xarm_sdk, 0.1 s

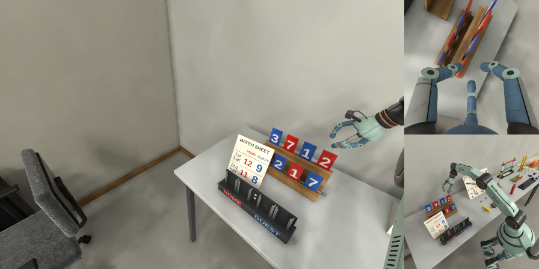R 480 -452 239, 44 25 -86, 51 -86 1, 39, tips 0 -28 147, 24 14 147, -24 14 146. Base. Camera 66 190 667, 79 -18 -58, -23 -97 0
arm.set_servo_cartesian([480.2, -451.9, 238.8, 179.5, -30.7, 30.8])
arm.set_gripper_position(235)
arm.move_thumb(0.0, -27.7, 146.5)
arm.move_index(23.8, 14.0, 146.8)
arm.move_middle(-23.9, 13.6, 146.1)
base.move(0.0, 0.0, 0.0)

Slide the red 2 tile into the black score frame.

arm.set_servo_cartesian([478.7, -449.5, 232.8, 179.4, -30.7, 30.8])
arm.set_gripper_position(200)
arm.move_thumb(0.0, -22.7, 146.5)
arm.move_index(18.8, 11.0, 146.8)
arm.move_middle(-20.9, 11.6, 147.1)
